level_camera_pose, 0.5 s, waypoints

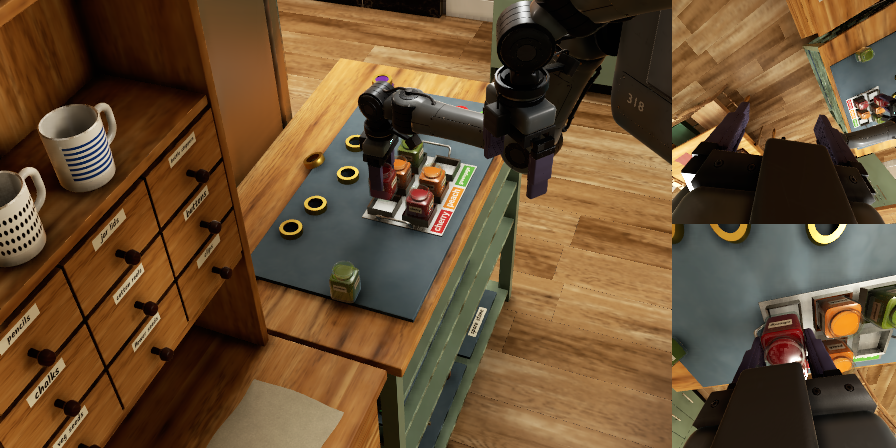R 7 1217 1490, 0 100 -1, 42 1 91, 55. L 192 750 919, 0 100 0, -43 0 90, 94. Base. Camera 1333, -6 67 74, 100 8 0
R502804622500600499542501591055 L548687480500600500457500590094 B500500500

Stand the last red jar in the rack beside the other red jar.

R502808623500600500542500591044
